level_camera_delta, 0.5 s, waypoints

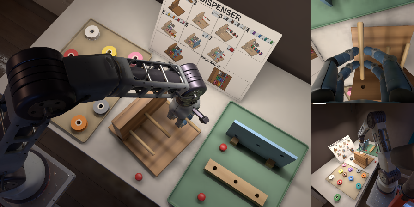R 82 996 355, 1 100 0, -71 1 -70, 8, tips 18 -13 146, 18 10 146, -18 10 147, -18 -13 146. Base. Camera 1124, -1 93 37, 100 1 0

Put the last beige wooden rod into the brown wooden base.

R489498510501500501492t500505498i500494498m500492497r500507497 B500500500
